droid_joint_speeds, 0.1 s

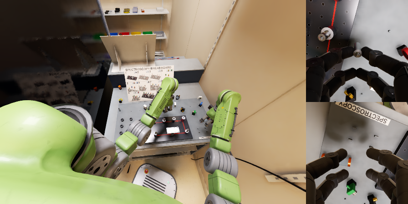R joints 0 4 54 55 120 147 -20, 551 -197 111, 0 0 -100, -77 64 0, 28, tips 18 -22 147, 18 22 147, -18 22 146, -18 -22 146. L joints -11 4 49 62 116 152 -9, 536 109 110, 1 1 -100, 73 68 1, 7, tips 18 12 146, 18 -11 146, -18 -7 144, -18 5 144. Torso joints 781. Base. Camera 102 29 760, 56 24 -79, 39 -92 0

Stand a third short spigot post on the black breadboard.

[0.00, 0.00, 0.00, 0.00, 0.00, 0.00, 0.00, 0.78, 0.000, 0.000, 0.000, 0.000, 0.000, 0.000, 0.000, 0.000, 0.000, 0.000, 0.000, 0.000, -0.49, 0.11, -0.15, 0.08, -0.04, 0.03, 0.46, 1.00, 0.000, 0.000, 0.000, 0.000, 0.000, 0.000, 0.000, 0.000, 0.000, 0.000, 0.000, 0.000, 0.000, 0.000, 0.000, 0.00]
